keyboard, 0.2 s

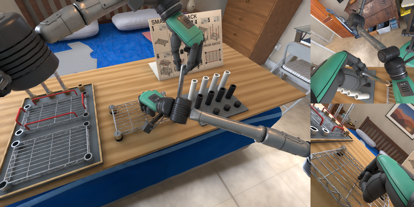R -54 452 390, -25 92 31, -59 -40 70, 0, tips 21 44 80, 17 51 125, 6 44 74, -10 40 66, -22 38 60. L 79 241 372, 1 100 0, -81 1 59, 6, tips 17 -36 125, 25 -60 127, 6 -54 124, -10 -43 56, -22 -41 51. Base. Head 6 39. Camera 686, -1 73 68, 100 1 0

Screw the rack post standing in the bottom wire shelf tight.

L> x2 thumb -1 12 4 index 4 -10 3 middle 0 -3 1 ring 0 2 0
